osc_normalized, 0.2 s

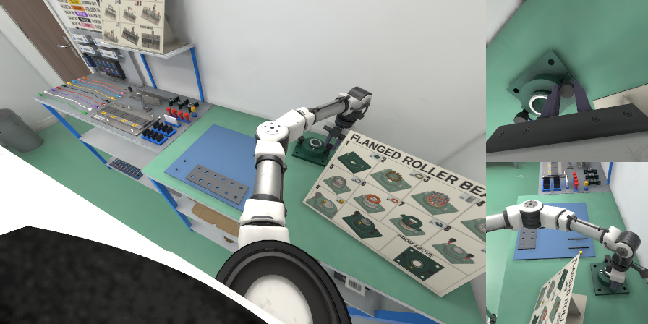R 885 -91 920, 0 0 -100, -42 -91 0, 26. Base. Head 26 50. Camera 240 33 1432, 58 28 -77, 44 -90 0

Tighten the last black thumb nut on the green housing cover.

[0.006, 0.001, -0.007, 0.000, -0.002, -0.642, 0.64, 0.000, 0.000, 0.000, 0.000, 0.000]
